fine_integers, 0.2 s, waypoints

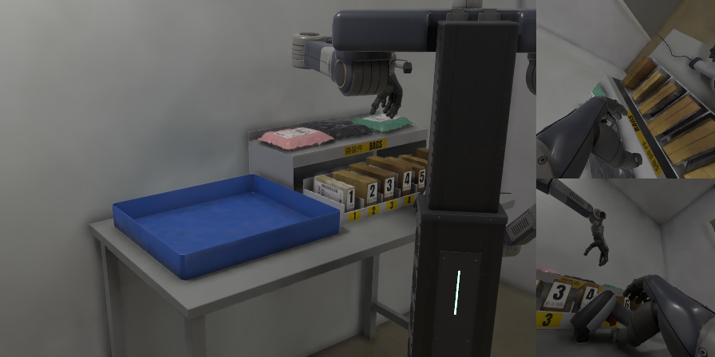R 476 -59 849, 72 66 -21, 41 -16 90, 60, tips 15 9 124, 21 84 125, 4 84 125, -13 85 122, -28 87 109. L 637 145 1077, -1 36 -93, -73 64 25, 74, tips 15 -3 125, 21 -91 126, 4 -91 125, -13 -91 121, -27 -91 108. Base. Camera -1307 194 1461, 94 16 -30, 16 -99 -1
47578,-5885,84938,13091,18470,17842,6011,1536,910,12436,2086,8430,12533,377,8412,12543,-1294,8500,12184,-2764,8668,10937,63658,14536,107747,-11745,27207,5042,7369,1507,-250,12455,2146,-9126,12553,399,-9113,12498,-1254,-9136,12129,-2716,-9140,10841,0,0,0

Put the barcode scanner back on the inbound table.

46096,-7034,85638,13069,18481,17860,6019,1520,928,12436,2081,8396,12521,381,8426,12542,-1291,8520,12185,-2757,8665,10939,63659,14539,107746,-11745,27207,5043,7362,1513,-254,12459,2145,-9106,12554,435,-9153,12476,-1250,-9141,12124,-2741,-9308,10826,0,0,1
